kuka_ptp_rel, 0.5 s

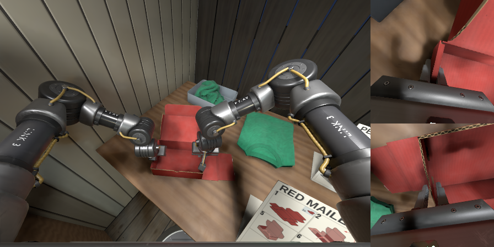R joints 94 7 -121 111 -64 -22 14, 468 -85 67, 26 0 -97, 3 100 0, 20. L joints 86 17 -123 111 -57 -41 -4, 506 141 27, 44 -2 -90, -5 -100 0, 10. Torso joints 848. Base. Head 0 48. Camera 127 -1 663, 68 0 -74, 0 -100 0

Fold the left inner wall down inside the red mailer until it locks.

R: PTP_REL {A1 4.71, A2 12.80, A3 -0.14, A4 7.30, A5 0.85, A6 7.04, A7 -6.03}
L: PTP_REL {A1 0.25, A2 -0.06, A3 0.08, A4 0.33, A5 -0.45, A6 0.06, A7 0.52}
L: GRIP(6.2)
SET_torso({t1 -1.9})
